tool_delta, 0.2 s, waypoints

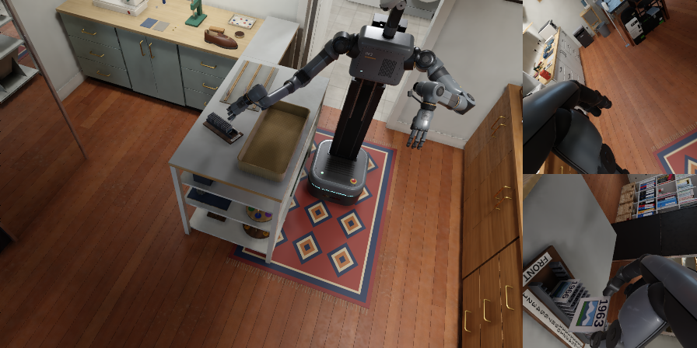R -81 1443 1516, -39 81 44, -71 4 -70, 30, tips 17 14 123, 26 77 125, 6 43 70, -13 41 62. L 765 1203 1167, 0 100 0, 29 0 96, 96, tips 17 13 122, 29 -106 123, 6 -107 125, -18 -107 121. Base. Camera 1583, 4 79 61, 100 -6 0

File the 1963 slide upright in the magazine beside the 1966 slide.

R515529498502500502485t501504500i500496499m500500501r500500500 L500501500500500500500 B500500500
